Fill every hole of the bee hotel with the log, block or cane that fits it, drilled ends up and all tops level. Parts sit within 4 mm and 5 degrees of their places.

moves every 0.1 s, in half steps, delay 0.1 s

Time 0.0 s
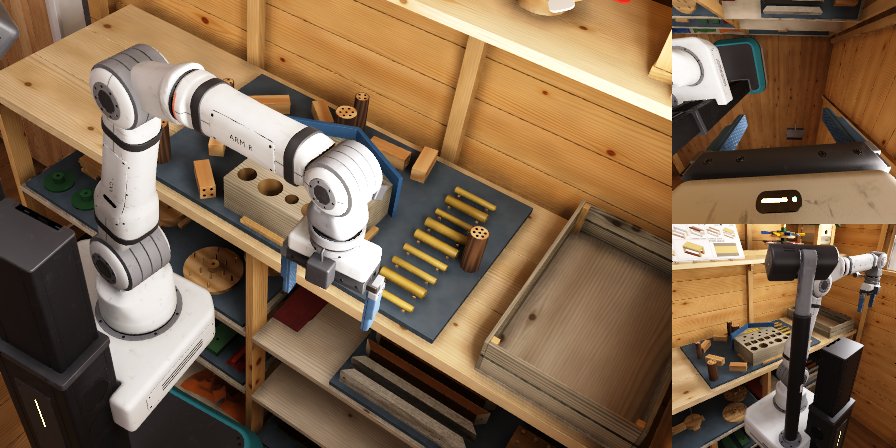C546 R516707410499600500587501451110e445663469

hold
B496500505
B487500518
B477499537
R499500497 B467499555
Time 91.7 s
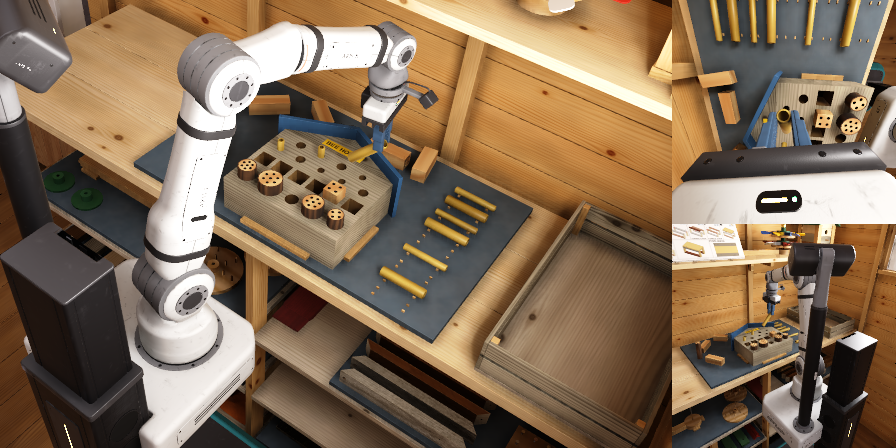C546 R543744545508600501454505411019e473665482

R433480545484496470500
R435480546484496470500
R435480546483496467500
R433482545483496467500
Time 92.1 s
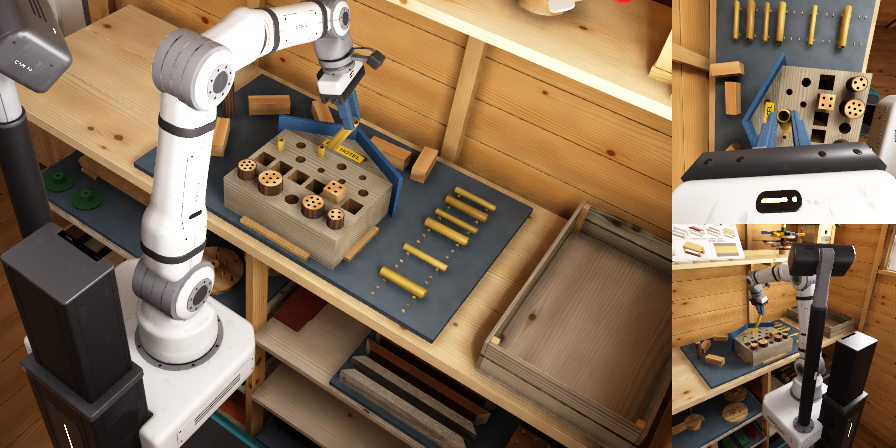C546 R529740555532594489459504409019e463663482

R432488547483494467500
R435494546484494470500
R441508543485496471500
R448524537486498473500
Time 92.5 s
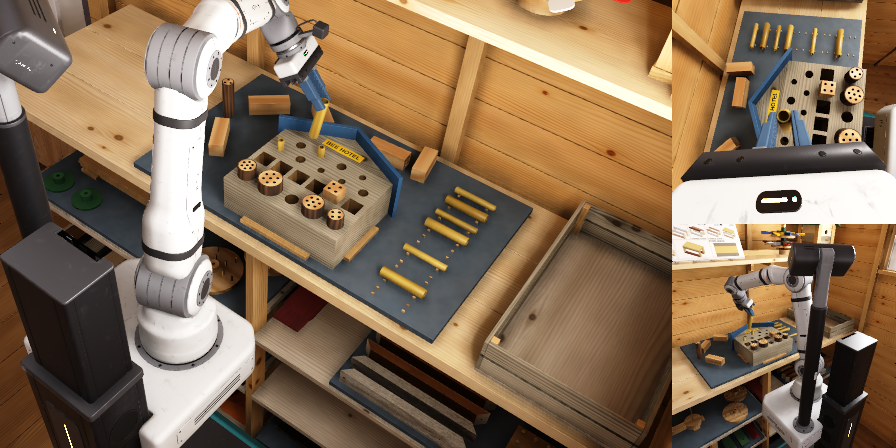C546 R514737565555581480464502407019e459664488

R459536529489498481500
R470538521493498488500
R485524508497498492500
hold
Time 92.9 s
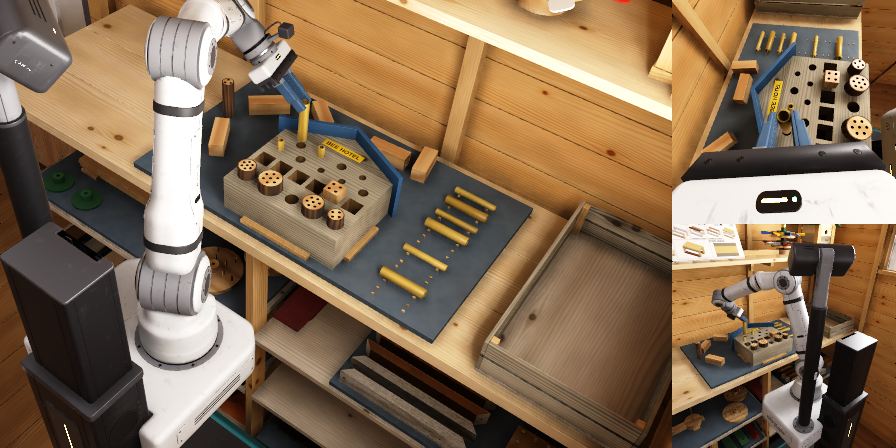C546 R506745571566571476465500406019e457667498

R501500498
R502500501499500502500
R500500500
hold
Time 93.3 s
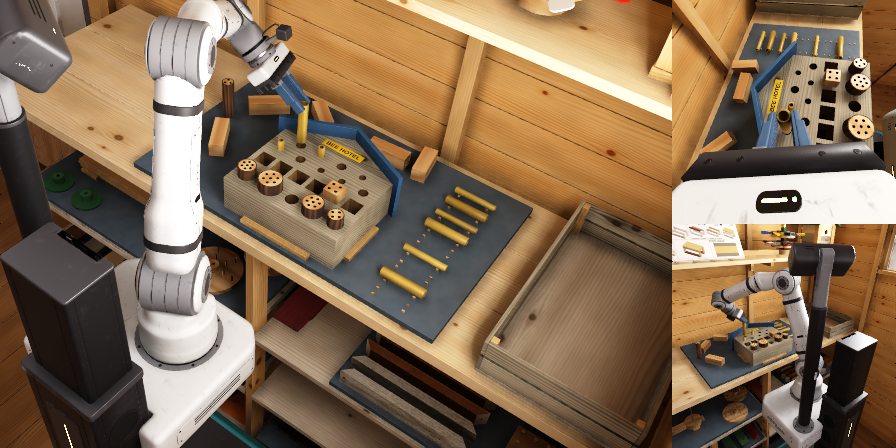C546 R506745571566571476466500406019e456667499

hold
hold
R500510500
R500518500
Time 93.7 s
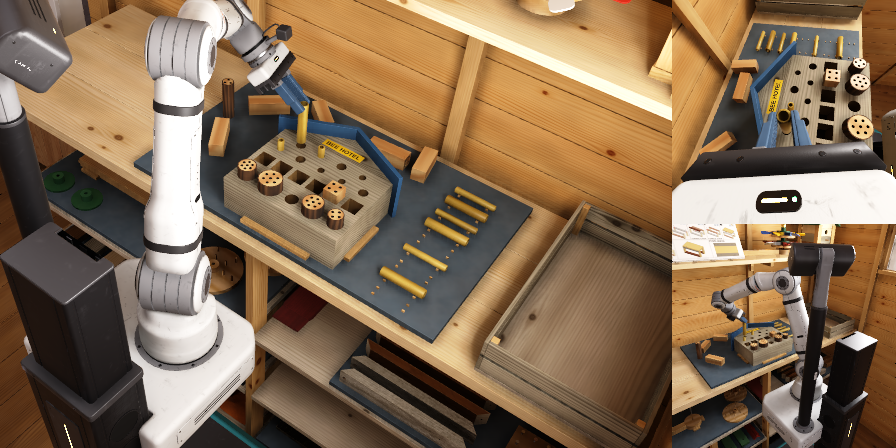C546 R506745571566571476466500406019e456667499

R499520502499500497500
R499518502
R500510500500500500500
hold
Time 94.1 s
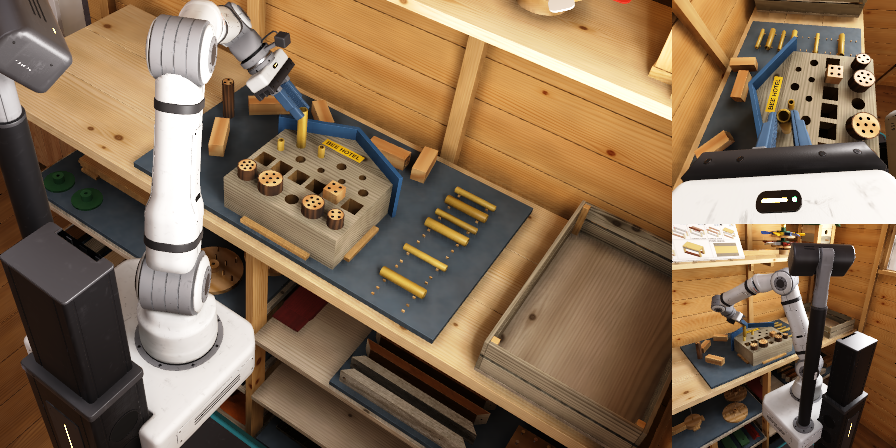C546 R505749571567570475466500406019e457668501

hold
R500500500
R500504500
R500526500
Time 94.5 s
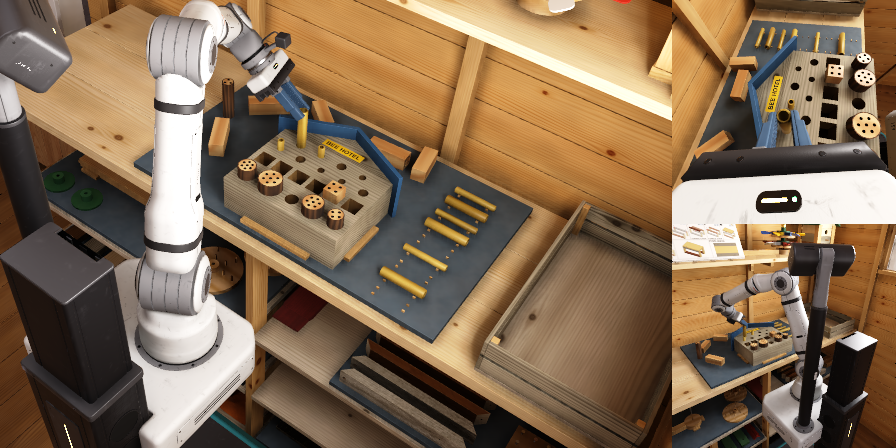C546 R506750571567570475466500406019e457668501

R500550500
R500564500
R500566500
R500552500
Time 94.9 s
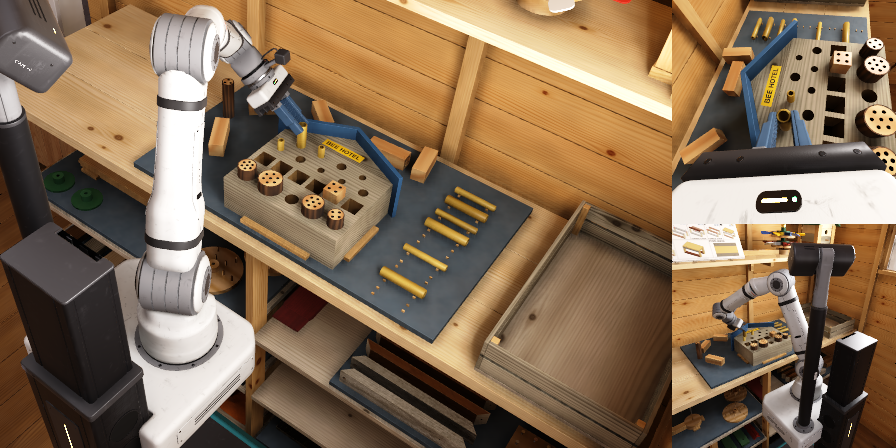C546 R506761571567570475466500406019e457670505

R500536500
R498516499
hold
hold
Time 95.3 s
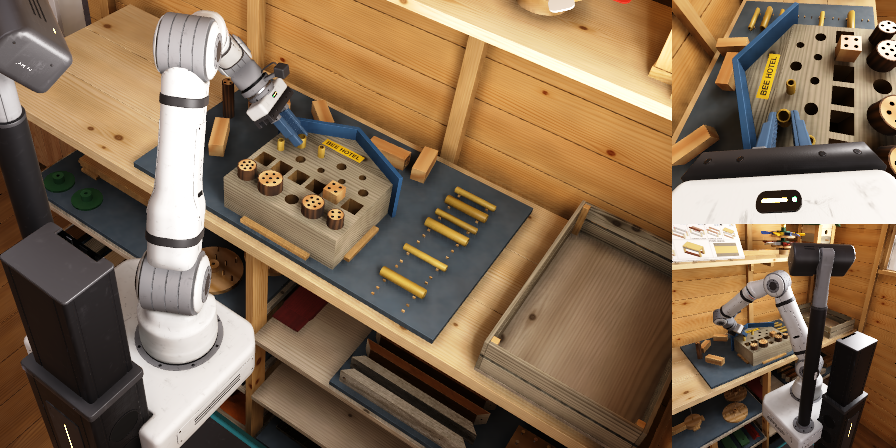C546 R506767571567570475466500406019e458672509

hold
R500500500500500500510
R500500500500500500509
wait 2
R501482498
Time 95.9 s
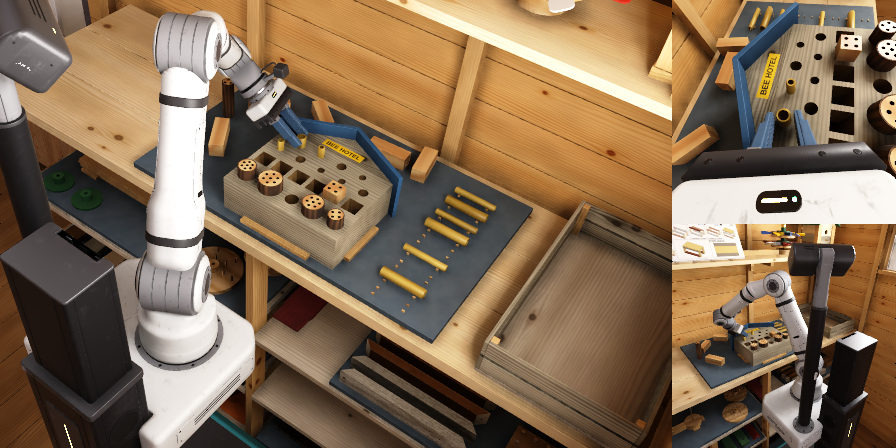C546 R505767571567570475466500406028e457672509

R500452500
R490442511502498505500
R474454530504496515500
R458472549505494522515
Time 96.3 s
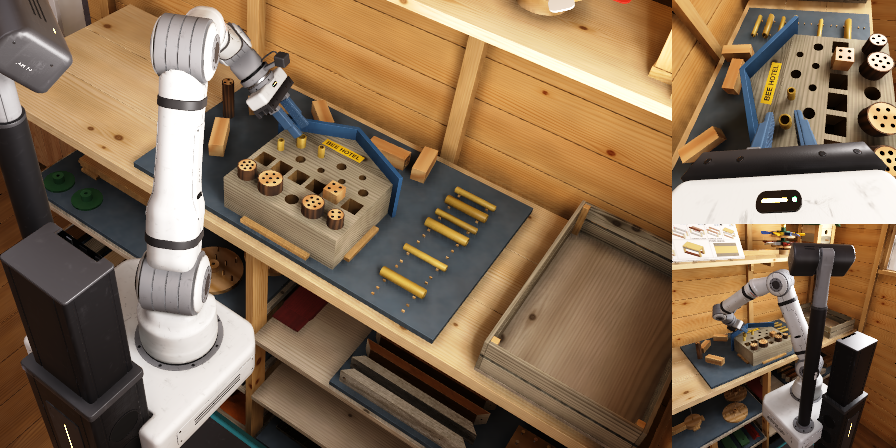C546 R505759571566571476466500406028e457670505

R443486566506492529500
R435496575507490532500
R431506578507488535500
R432510576507488535500
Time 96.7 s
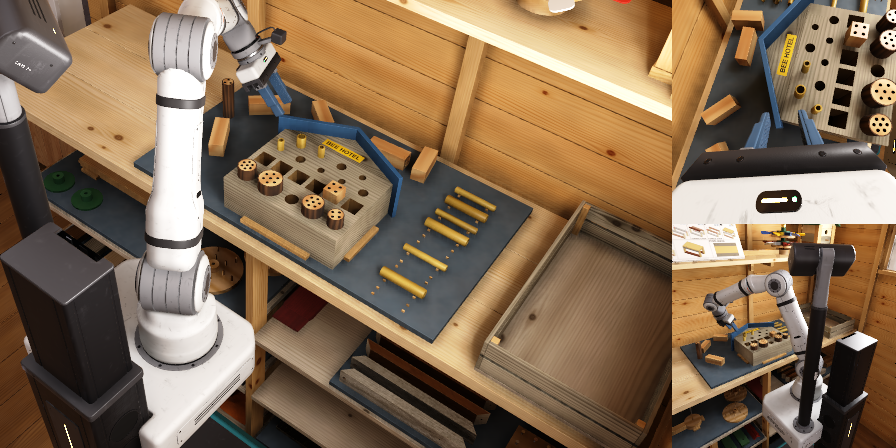C546 R493755585551584483472497404043e456671508

R432512576507488535500
R431514578509488536500
R429514577509490536500
R431516573508490533500
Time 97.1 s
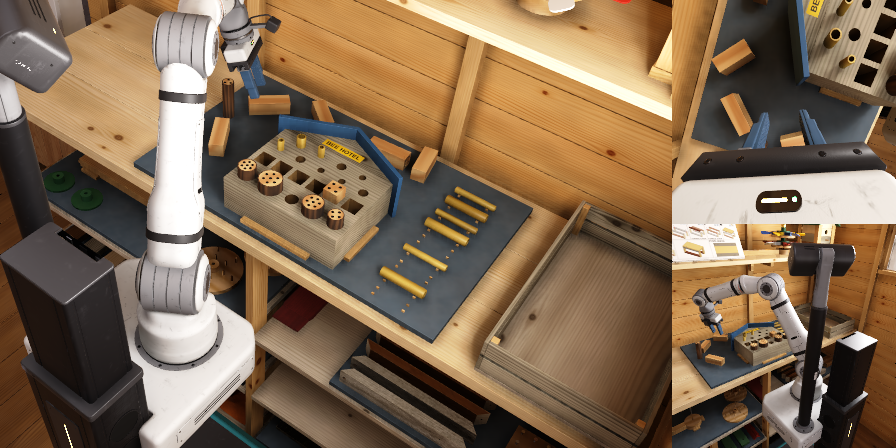C546 R478758601529595491481497402043e456676516

R434520570508490533500
R446524560507490528500
R461530543506494521500
R474528525503496512500
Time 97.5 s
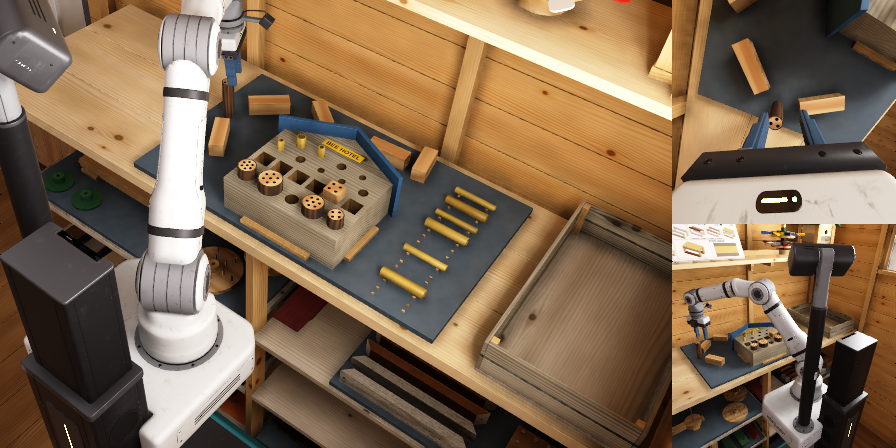C546 R464762616506600498489498401043e456682526

R490514511
R499502502501500503500
hold
R501500498
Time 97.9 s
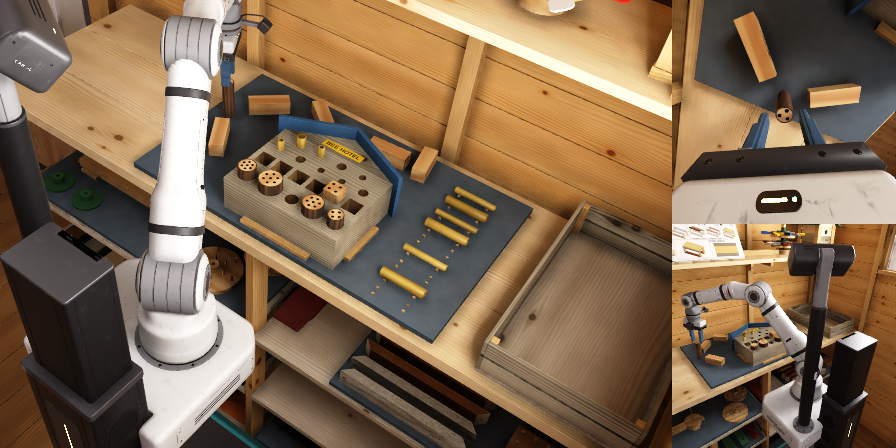C546 R461766620500600499491499400043e456685529

R500508500
R500518500
R500526500
R500526500
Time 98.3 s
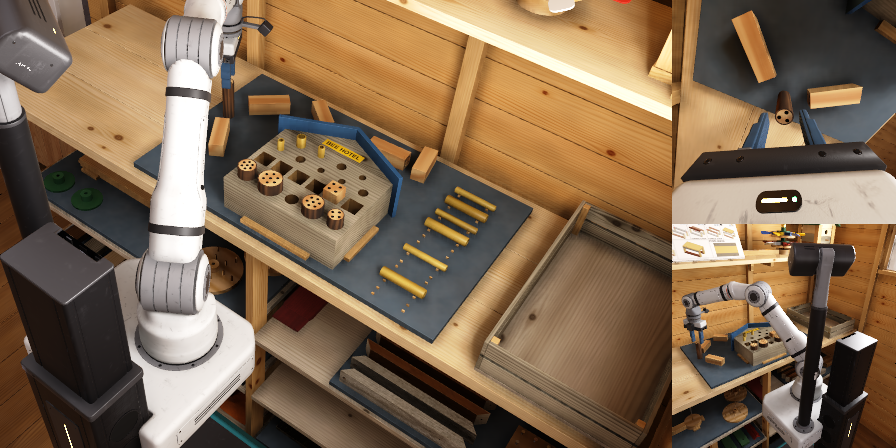C546 R461767620500600499491499400043e456685530

R499522497500500500493
R501514498
R500508500
hold
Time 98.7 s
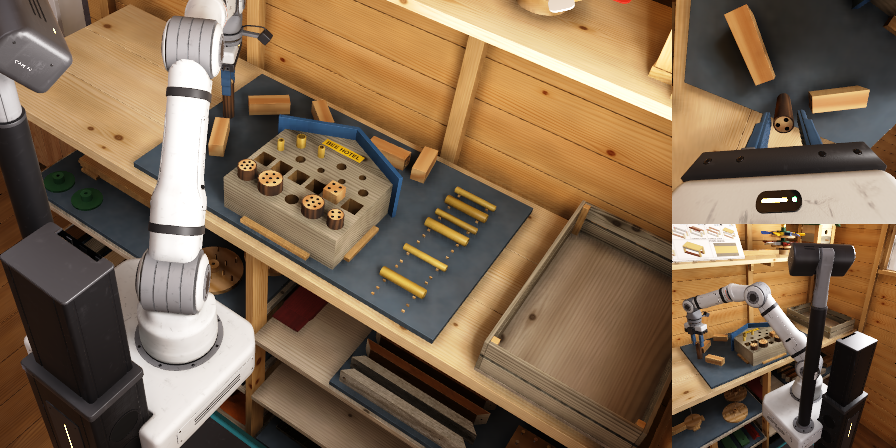C546 R461772619500600499491499400036e456686530

hold
R500498500500500500464
R500498500
hold
